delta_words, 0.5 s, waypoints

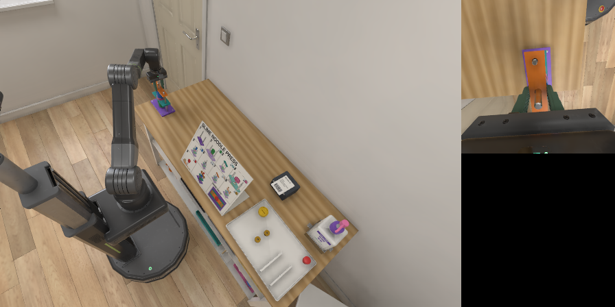R -344 990 1132, 0 100 0, -80 0 -60, 33. Base. Camera 1928, 9 83 55, 99 -11 0

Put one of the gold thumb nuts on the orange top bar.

R up 11 away 1 tipaway 0 open 11 B500500500
